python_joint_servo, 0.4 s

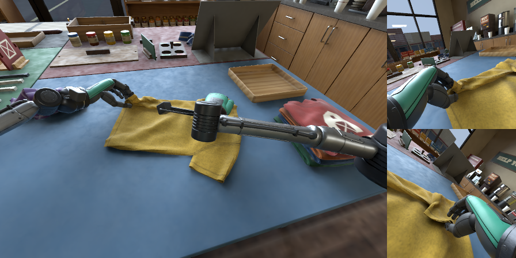R joints 86 37 -82 115 14 -101 93, 591 -118 34, 36 -16 -92, 84 -37 40, 14, tips 15 32 124, 21 61 125, 4 61 125, -13 60 121, -28 63 109. L joints 76 52 -66 83 113 -22 -15, 696 156 36, 24 -60 -76, -85 25 -46, 15, tips 15 -31 125, 21 -62 126, 4 -61 126, -13 -61 122, -28 -63 109. Torso joints 141. Base. Head -6 30. Camera 205 -9 378, 70 -9 -71, -10 -99 3
right.servo_j([1.498, 0.647, -1.436, 2.008, 0.242, -1.755, 1.620])
right.gripper.move(0.014)
right.move_thumb(0.015, 0.032, 0.124)
right.move_index(0.021, 0.061, 0.125)
right.move_middle(0.004, 0.061, 0.125)
right.move_ring(-0.013, 0.060, 0.121)
right.move_little(-0.028, 0.063, 0.109)
left.servo_j([1.318, 0.912, -1.160, 1.446, 1.967, -0.381, -0.256])
left.gripper.move(0.015)
left.move_thumb(0.015, -0.031, 0.125)
left.move_index(0.021, -0.062, 0.126)
left.move_middle(0.004, -0.061, 0.126)
left.move_ring(-0.013, -0.061, 0.122)
left.move_little(-0.028, -0.063, 0.109)
torso.move(0.141)
base.move(0.000, 0.000, 0.000)
head.move(-0.105, 0.521)

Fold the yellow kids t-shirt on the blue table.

right.servo_j([1.509, 0.657, -1.377, 1.998, 0.413, -1.737, 1.577])
right.gripper.move(0.026)
right.move_thumb(0.015, 0.025, 0.124)
right.move_index(0.021, 0.068, 0.125)
right.move_middle(0.004, 0.069, 0.125)
right.move_ring(-0.013, 0.069, 0.121)
right.move_little(-0.028, 0.071, 0.109)
left.servo_j([1.635, 0.960, -1.520, 1.588, 1.393, -0.423, 0.479])
left.gripper.move(0.023)
left.move_thumb(0.015, -0.026, 0.125)
left.move_index(0.021, -0.066, 0.125)
left.move_middle(0.004, -0.067, 0.125)
left.move_ring(-0.013, -0.067, 0.122)
left.move_little(-0.027, -0.070, 0.109)
